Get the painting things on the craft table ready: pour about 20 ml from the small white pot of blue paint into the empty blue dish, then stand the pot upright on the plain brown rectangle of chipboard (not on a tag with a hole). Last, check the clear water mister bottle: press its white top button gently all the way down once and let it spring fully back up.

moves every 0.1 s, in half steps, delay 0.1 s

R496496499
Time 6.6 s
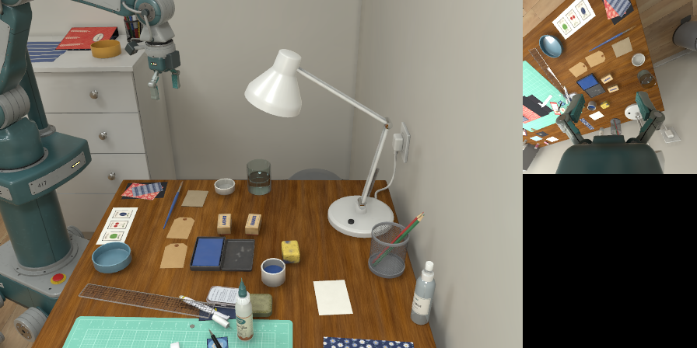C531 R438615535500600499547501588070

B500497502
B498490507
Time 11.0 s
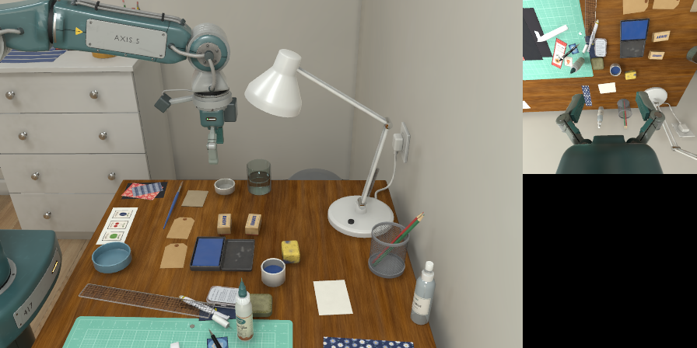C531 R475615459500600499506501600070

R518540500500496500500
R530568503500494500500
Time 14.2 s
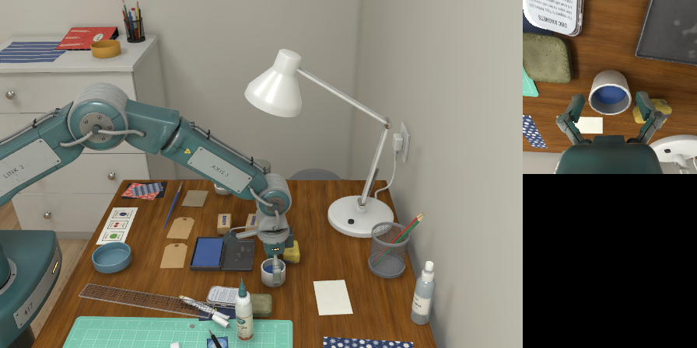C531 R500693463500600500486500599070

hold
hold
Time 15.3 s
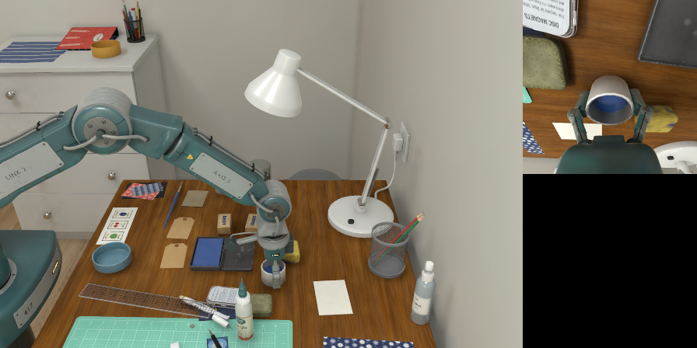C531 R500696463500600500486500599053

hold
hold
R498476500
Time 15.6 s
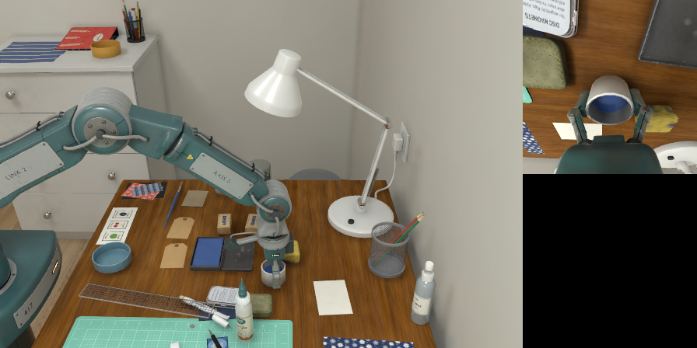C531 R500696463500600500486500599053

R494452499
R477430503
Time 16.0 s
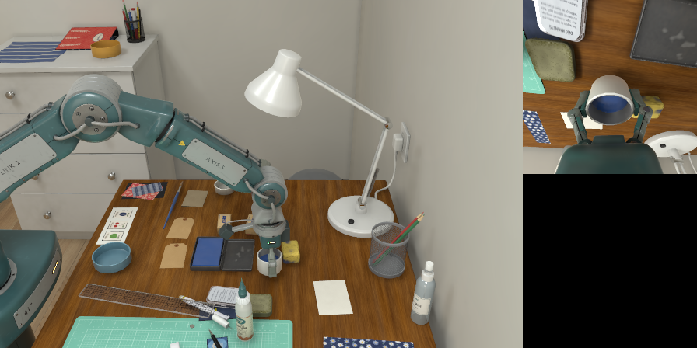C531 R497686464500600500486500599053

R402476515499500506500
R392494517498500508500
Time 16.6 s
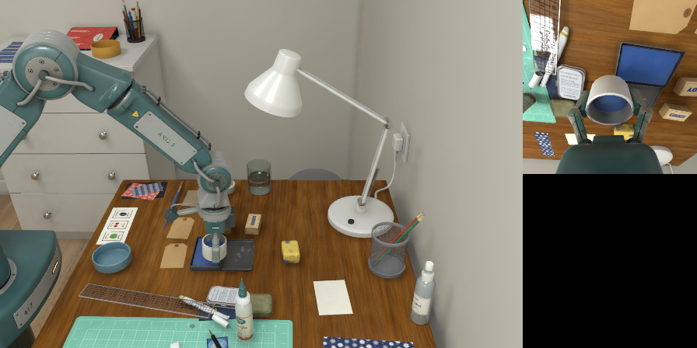C531 R465681469492600499486500599053

R392498517500498508500
R392498517500500508500
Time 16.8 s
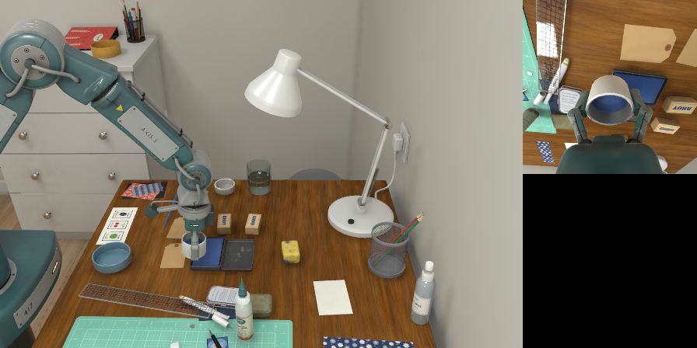C531 R454681471490599499486500599053

R392496517499500506500
R392496517499500506500
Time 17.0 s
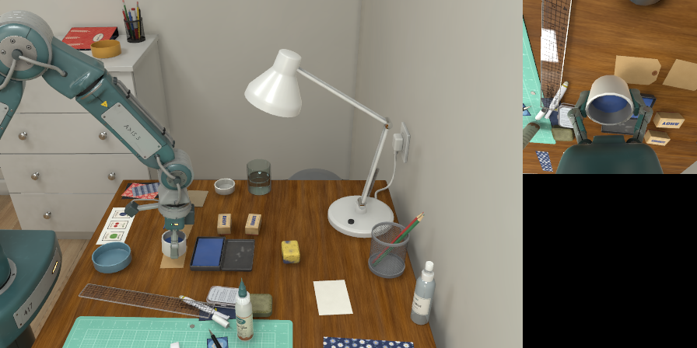C531 R439681474487599498486500599053

R392498517500500508500
R392498517500500508500
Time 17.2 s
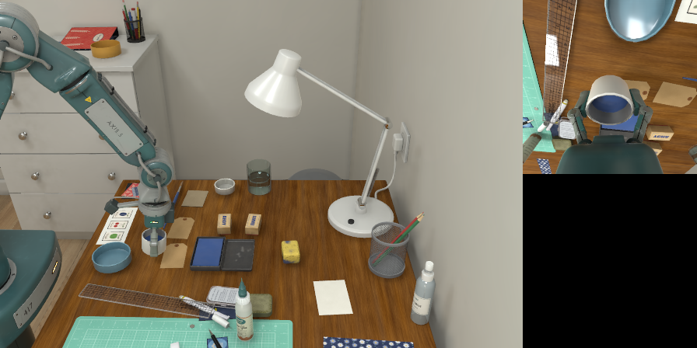C531 R430681475486599498486500599053

R392498517500500510500
R394504517499500514500
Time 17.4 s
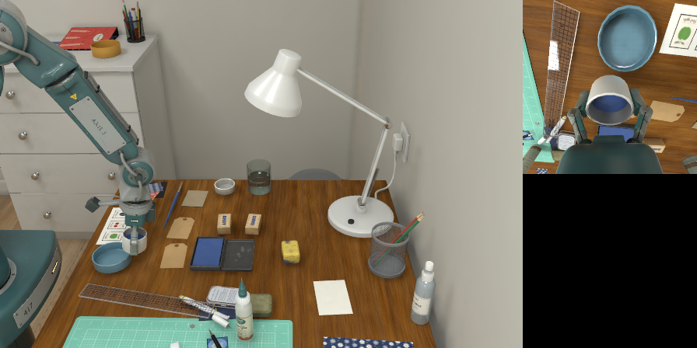C531 R419682477483598498486500599053

R400512515498500520500
R426514510497500522500
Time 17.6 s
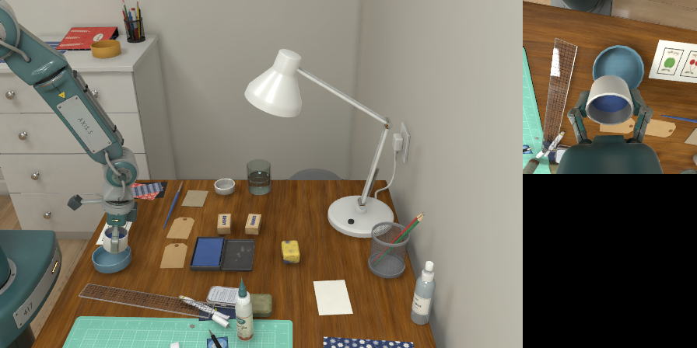C531 R407683479477597497486500599053

R456512507498500520500
R479506502499500512500
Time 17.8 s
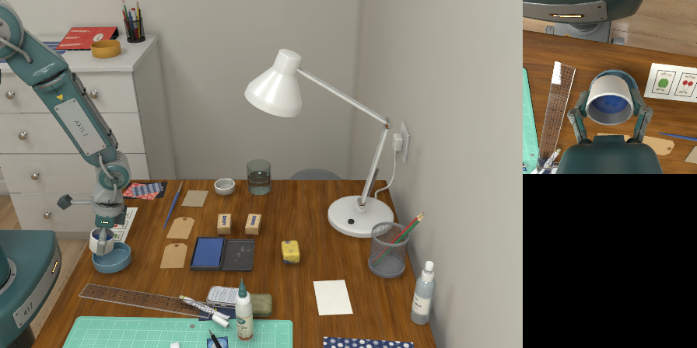C531 R400684480470595495486500599053

hold
hold
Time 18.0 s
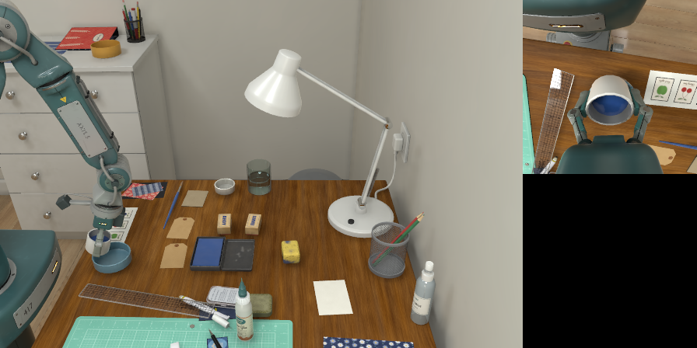C531 R399685480466594495486500599053

R500498500
R500498500
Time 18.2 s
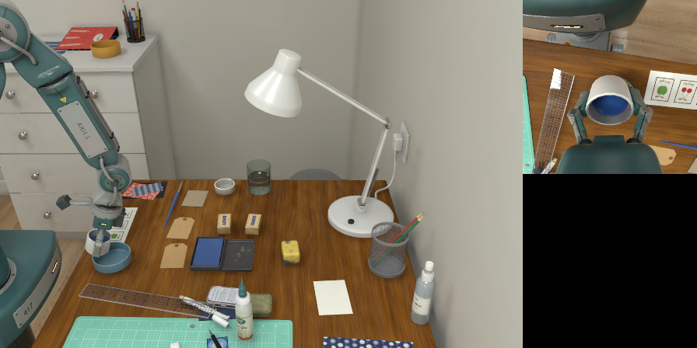C531 R399685480466594495486500599053

hold
hold
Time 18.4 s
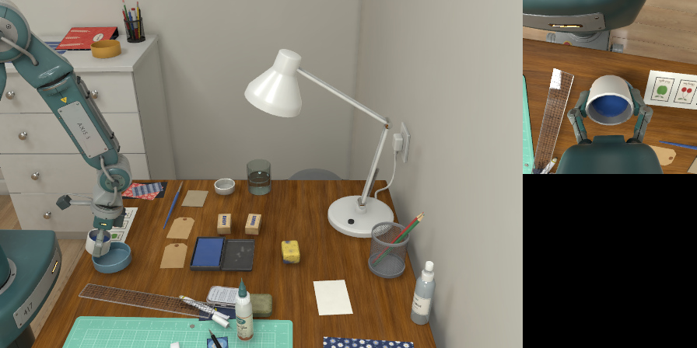C531 R399685481466594495486500599053

hold
hold
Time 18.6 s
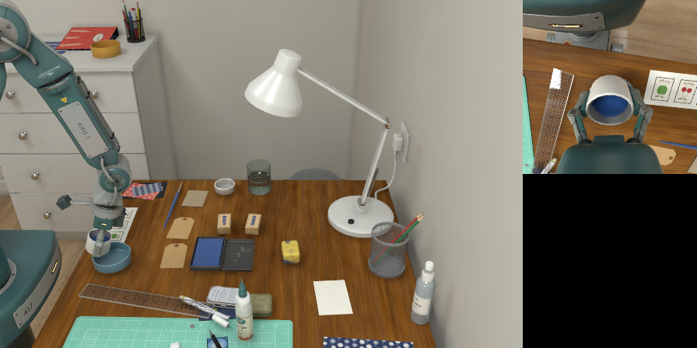C531 R399685481466594495486500599053

hold
hold
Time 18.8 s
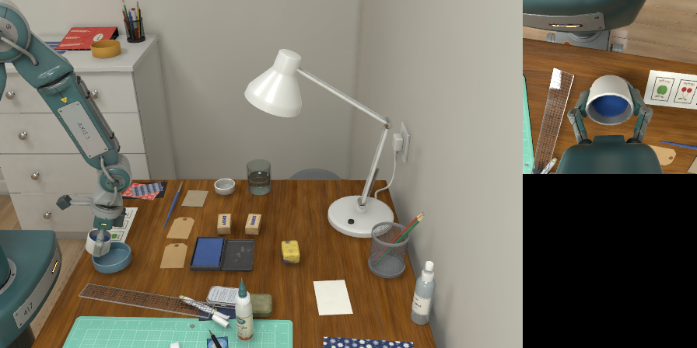C531 R399685481466594495486500599053

hold
R498494500499502512500
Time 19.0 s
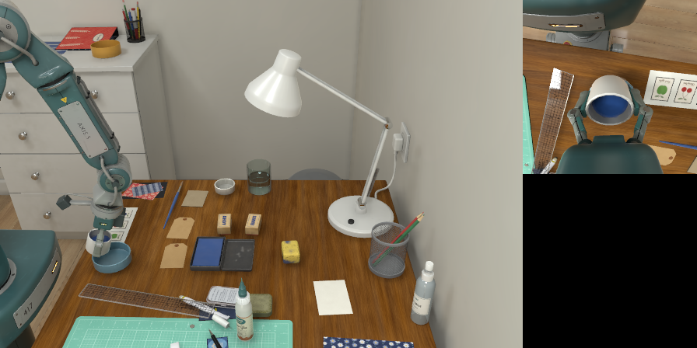C531 R399685481466594495486500599053

R498492502496502526500
R496492499495500532500
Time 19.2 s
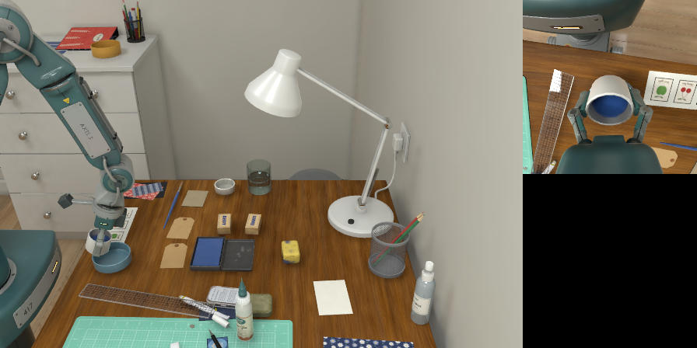C531 R399685481458591495487500599053

R496494499497500532500
R498494500497500530500
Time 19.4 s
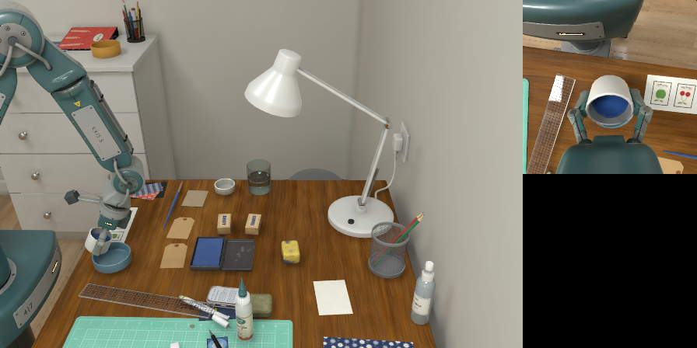C531 R399684481447585493487500599053

R498494498495500530500
R498494498495500530500
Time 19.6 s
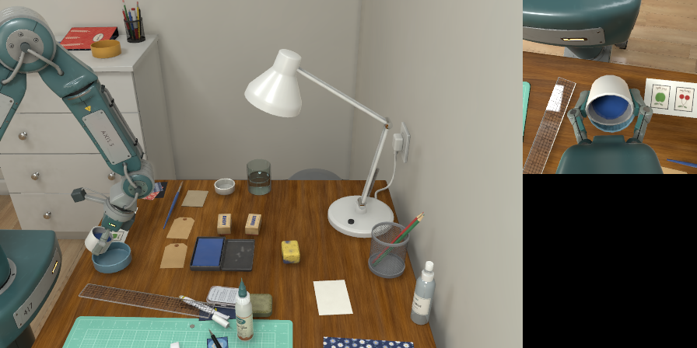C531 R399684481441580492487500599053

R498496498496500528500
R498496500496500526500
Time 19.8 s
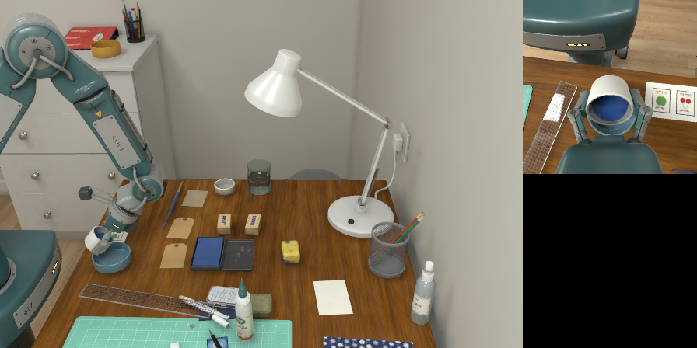C531 R399684481430571491487500599053

R498496500498500526500
R500496500499500524500
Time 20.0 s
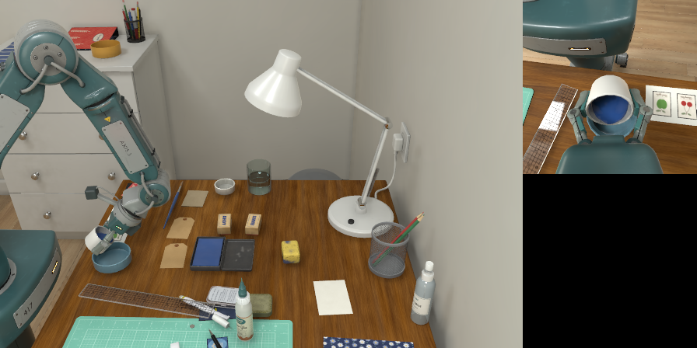C531 R399683481425566490487500599053

R500498498497500522500
R500498498497500522500
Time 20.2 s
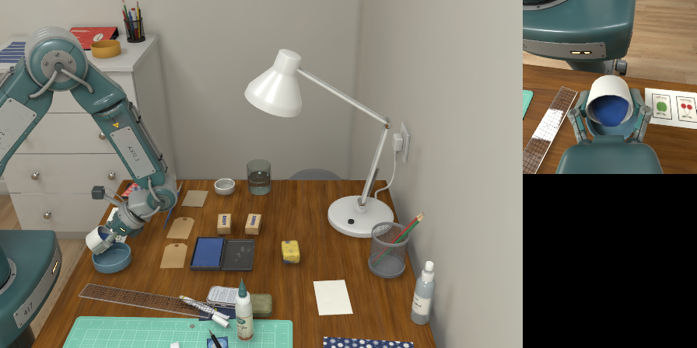C531 R399683481420559490487500599053

R500498498497500522500
R500496498498500520500
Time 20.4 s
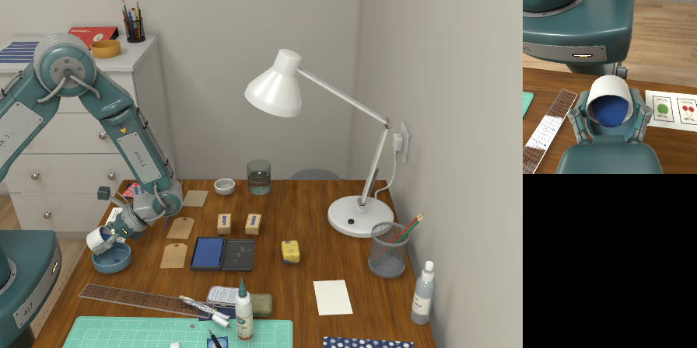C531 R399683481415552489487500599053

R500496498498500516500
R500498500499500514500
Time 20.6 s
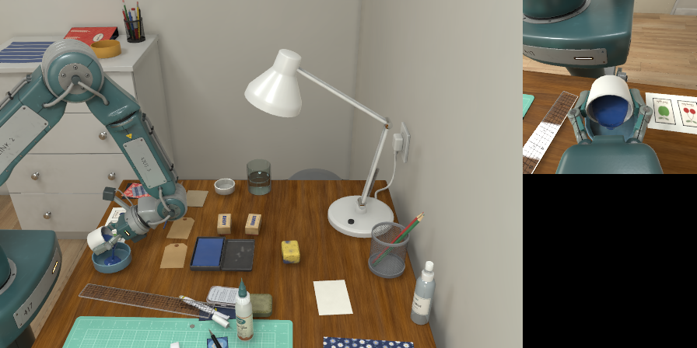C531 R400683481412545488487500599053

R500498500497500514500
R500498498497500514500
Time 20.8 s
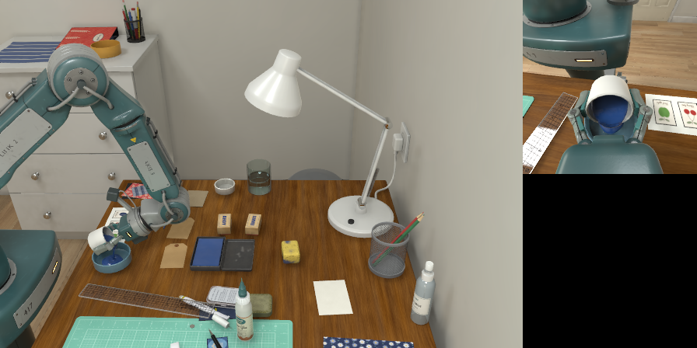C531 R400683481409540488487500599053

R498498498499500512500
R498498498500500508500
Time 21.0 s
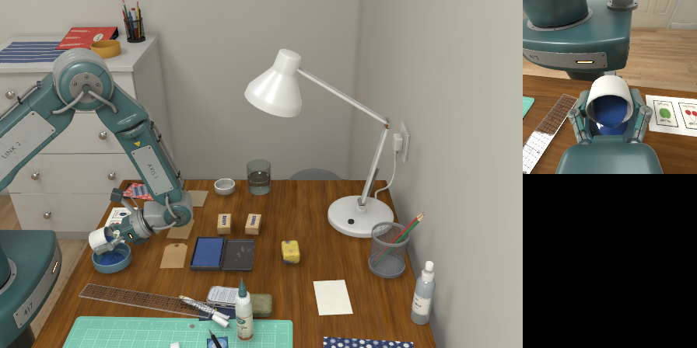C531 R400683481407535488487500599053

R498498500499500504500
hold
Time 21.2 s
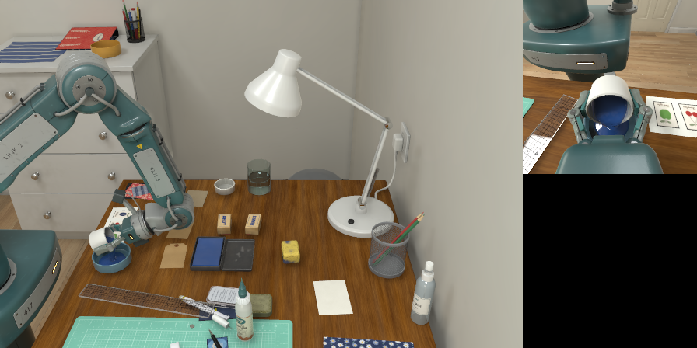C531 R400684481407533488487500599053

hold
hold
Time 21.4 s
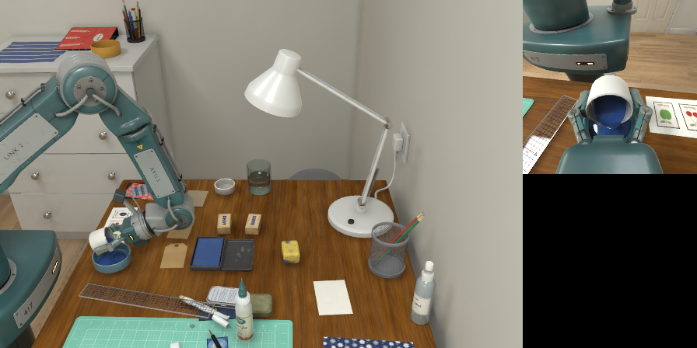C531 R400684481406533488487500599053

hold
hold
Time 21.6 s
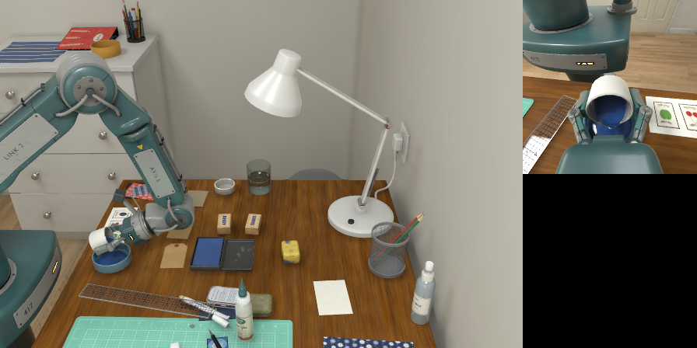C531 R400684481406533488487500599053

hold
R498496498502500492500
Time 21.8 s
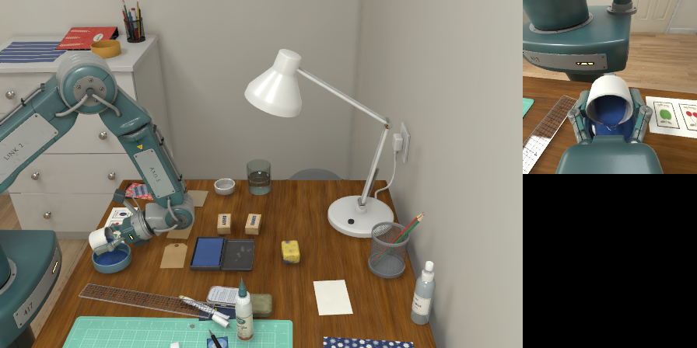C531 R400684481406533488487500599053

R497496497503500484500
R495496497504500474500
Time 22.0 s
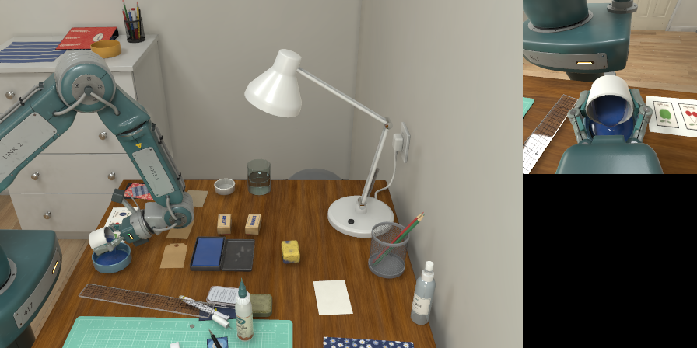C531 R400683481408536488487500599053

R494496499503500468500
R496496499504500464500
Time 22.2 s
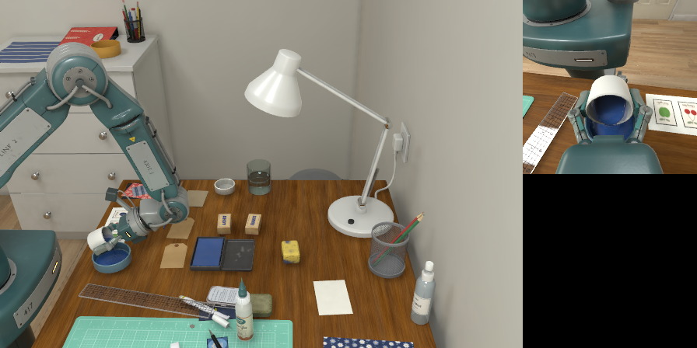C531 R399683481412546489487500599053

R497498497506500464500
R497498497506500464500
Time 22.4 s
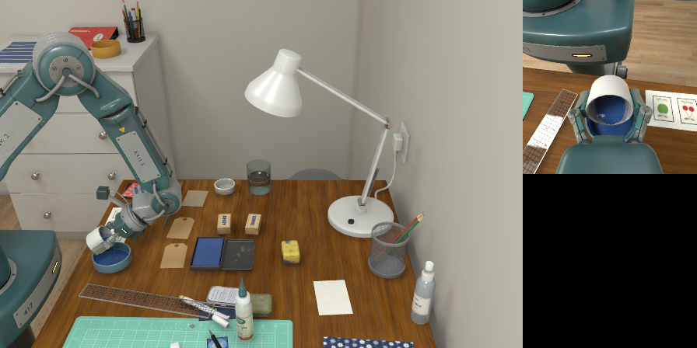C531 R399683481419557489487500599053

R496498499503500466500
R498498500503500470500
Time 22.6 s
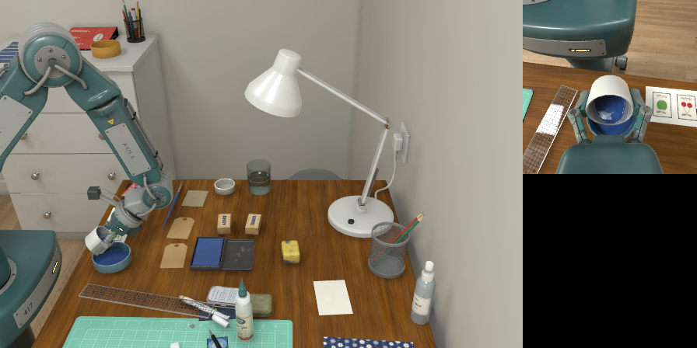C531 R399684481429570491487500599053

R498498498503500478500
R498498498503500488500
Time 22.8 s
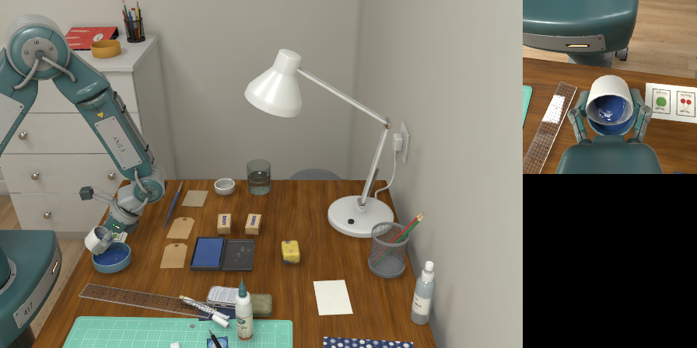C531 R399684481434575491487500599053

hold
hold
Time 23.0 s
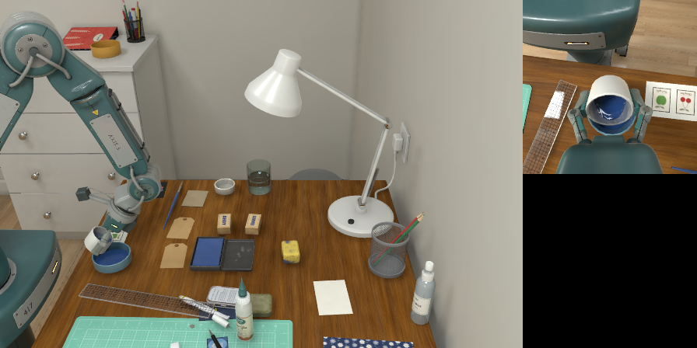C531 R399684481437577492487500599053

hold
hold
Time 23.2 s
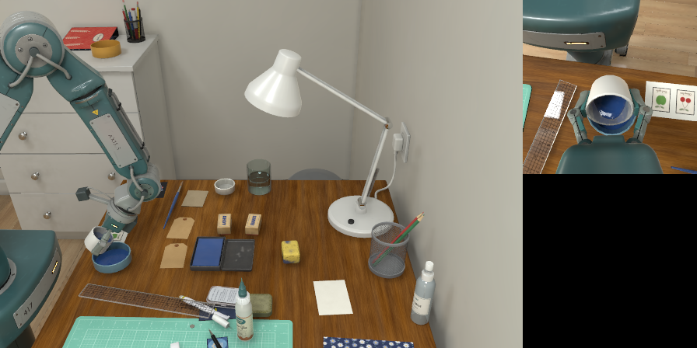C531 R399684481437577492487500599053

hold
hold
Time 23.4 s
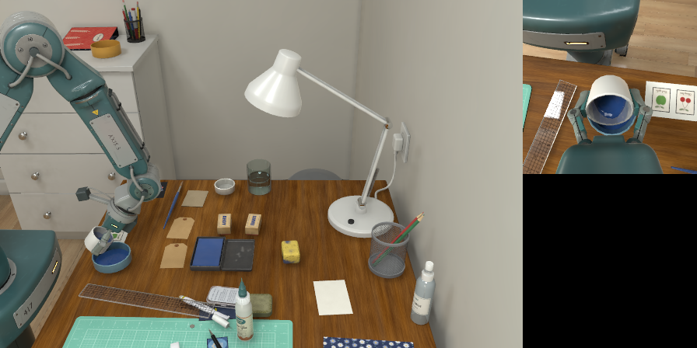C531 R399684481436577492487500599053

hold
R502494502502500492500
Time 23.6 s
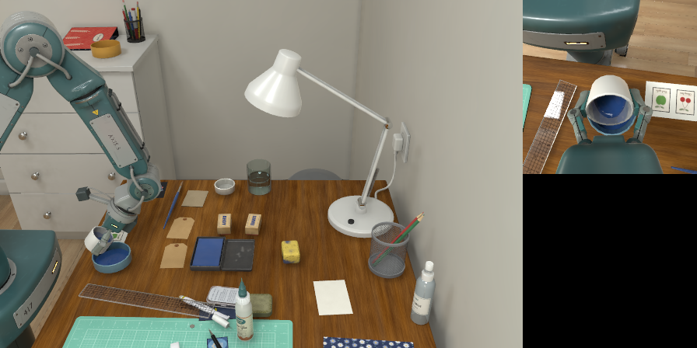C531 R399684481436577492487500599053

R505492505502500484500
R506488510504500474500
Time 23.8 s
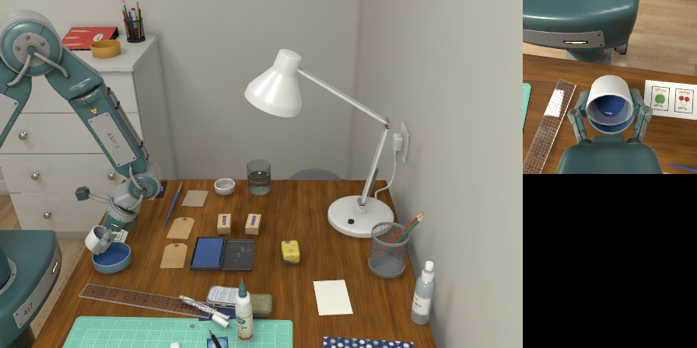C531 R399683481439579492487500599053

R509486514505500466500
R519486525504500462500
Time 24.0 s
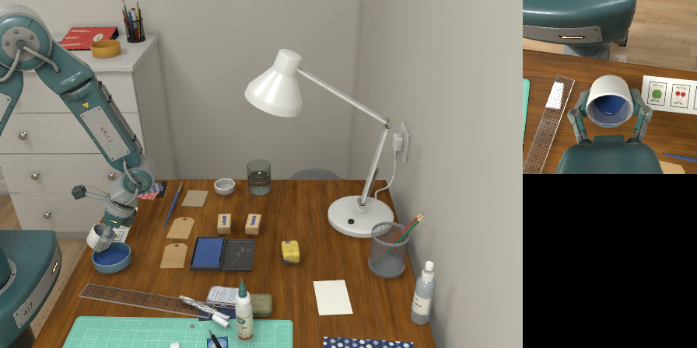C531 R400683483448585493487500599053

R529488537504498464500
R542492559505498470500
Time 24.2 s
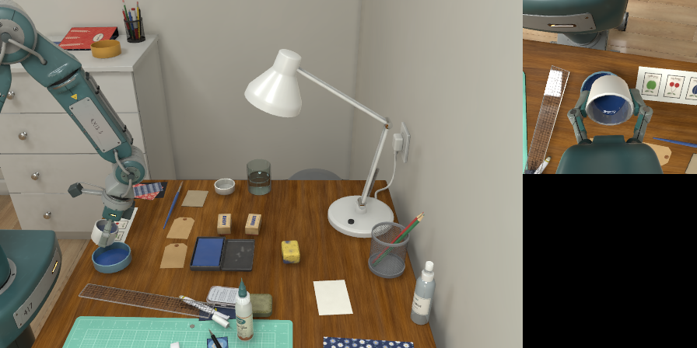C531 R403681486460592494487500599053

R556496580503500478500
R564498588504500482500
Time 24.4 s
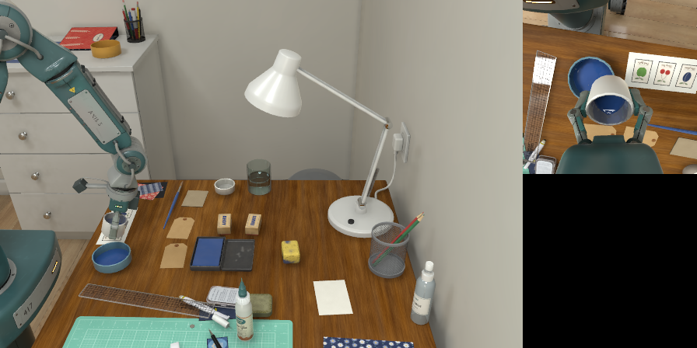C531 R408681493470595495486500599053

R564500588503500484500
R562500588503500486500
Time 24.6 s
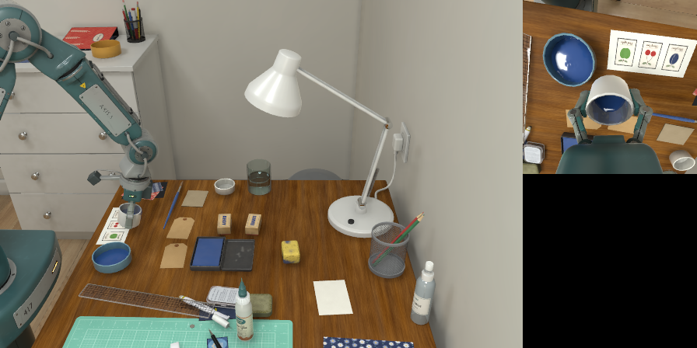C531 R415681503476597496486500599053

R562500590503500486500
R562498588503500484500
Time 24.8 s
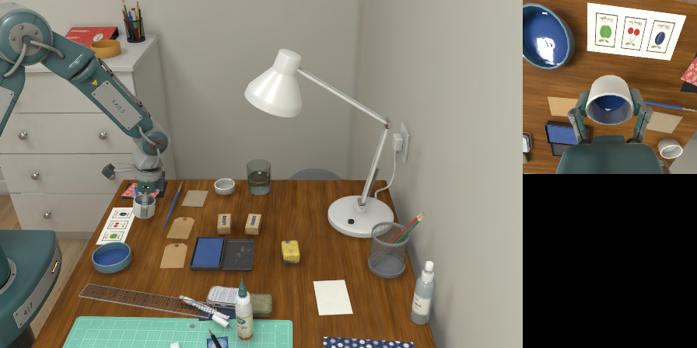C531 R422681513480598497486500599053

R562500588503500484500
R564500588503500484500
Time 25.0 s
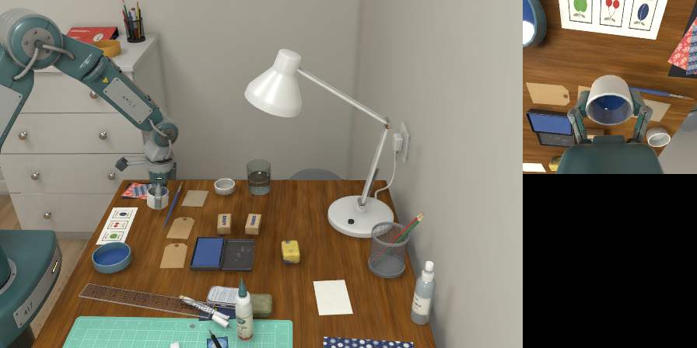C531 R429682523486599498486500599053

R564500588503500484500
R561508585503500486500
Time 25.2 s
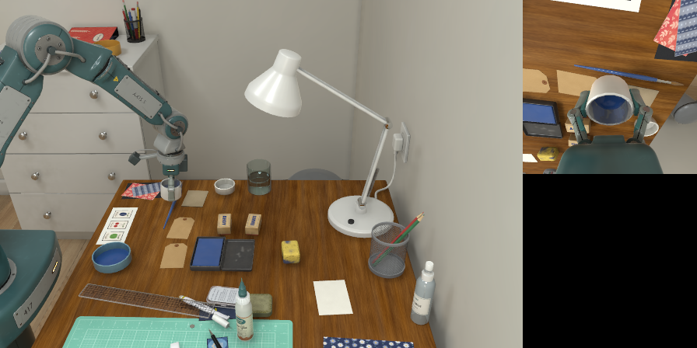C531 R436682532492600499486500599053

R556520578503500486500
R538546551502500490500
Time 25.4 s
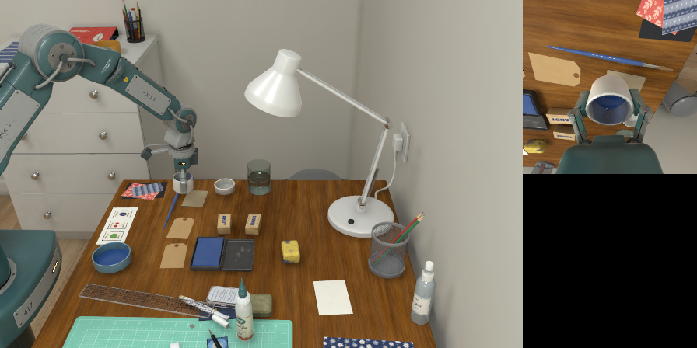C531 R443683542496600499486500599053

R516564522
R503554503
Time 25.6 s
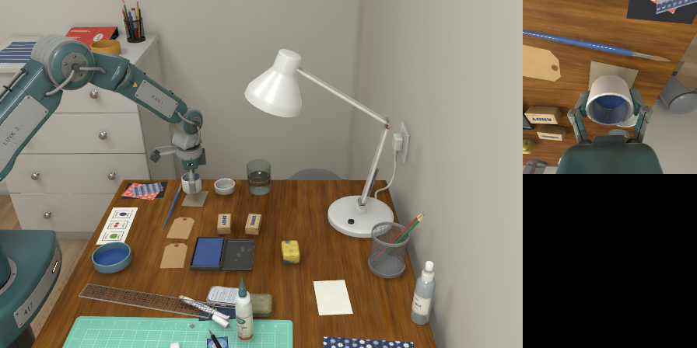C531 R446689547499600500486500599053

R500530498500500498500
R499510496
